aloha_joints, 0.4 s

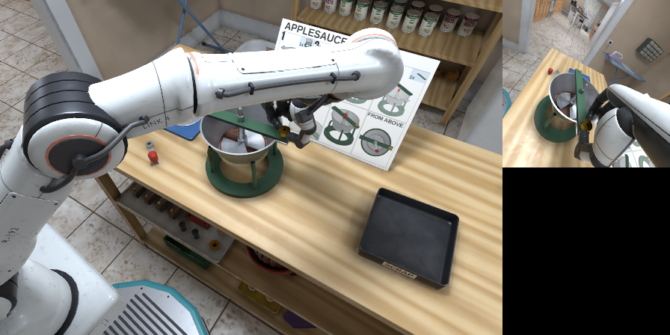R joints 30 42 58 0 113 -145, 658 -192 181, -1 4 -100, 25 97 4, 12, tips 26 43 154, 25 89 156, 9 64 89, -14 59 80, -31 59 72. Torso joints 462. Base. Camera 212 -464 729, 46 40 -79, 62 -79 -3
[0.522, 0.727, 1.020, 0.004, 1.971, -2.523, 0.09, 0.026, 0.043, 0.154, 0.025, 0.089, 0.156, 0.009, 0.064, 0.089, -0.014, 0.059, 0.080, -0.031, 0.059, 0.072, 0.462, 0.000, 0.000, 0.000]

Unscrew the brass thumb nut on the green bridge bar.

[0.543, 0.418, 1.494, 0.381, 1.270, -1.858, 0.11, 0.026, 0.041, 0.153, 0.025, 0.091, 0.156, 0.009, 0.063, 0.094, -0.014, 0.058, 0.082, -0.030, 0.057, 0.075, 0.462, 0.000, 0.000, 0.000]
